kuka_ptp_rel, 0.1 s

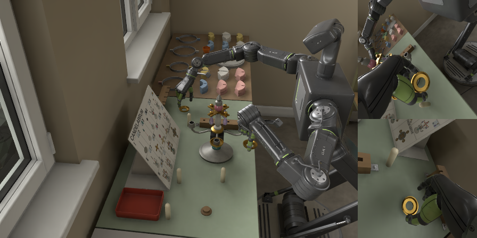R joints 88 41 -102 54 125 -51 -51, 631 -285 56, 0 0 -100, 64 77 -1, 47, tips 15 4 124, 15 89 125, 6 43 74, -10 40 66, -21 39 59. L joints 65 74 -45 125 122 -84 -44, 306 227 209, 1 1 -100, 12 99 1, 35, tips 15 -12 124, 15 -79 125, 6 -46 63, -10 -43 56, -22 -42 51. Torso joints 331. Base. Camera 418 1376 1106, 12 -81 -57, -99 -14 -2

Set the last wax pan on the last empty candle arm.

R: PTP_REL {A1 -0.87, A2 -0.62, A3 0.53, A4 -1.68, A5 0.46, A6 -0.35, A7 -1.11}
R: GRIP(47.7)
L: PTP_REL {A1 1.22, A2 -3.67, A3 -0.57, A4 2.58, A5 -1.37, A6 0.62, A7 4.50}
L: GRIP(19.6)
